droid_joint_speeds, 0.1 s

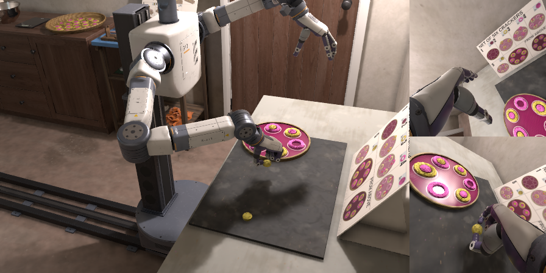R joints 45 67 -50 108 84 -57 -17, 516 -275 61, 0 0 -100, 66 75 0, 14, tips 17 26 107, 18 66 108, 6 45 63, -10 41 57, -22 41 51. L joints 113 14 -85 82 76 -90 67, 599 -15 356, 0 0 -100, -100 0 0, 96, tips 15 12 123, 21 -106 124, 4 -106 125, -13 -107 122, -28 -104 102. Torso joints 641. Base. Camera 781 -1353 894, -35 76 -54, 92 38 -6

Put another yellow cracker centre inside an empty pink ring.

[0.24, -0.61, -0.15, 0.00, -0.63, -0.28, 0.74, 1.00, 0.000, 0.000, 0.000, 0.000, 0.000, 0.000, 0.000, 0.000, 0.000, 0.000, 0.000, 0.000, 0.000, 0.000, 0.000, 0.00, 0.00, 0.00, 0.00, 0.00, 0.00, 0.00, 0.00, 0.000, 0.000, 0.000, 0.000, 0.000, 0.000, 0.000, 0.000, 0.000, 0.000, 0.000, 0.000, 0.000, 0.000, 0.000, 0.000, 0.000, 0.000, 0.00]
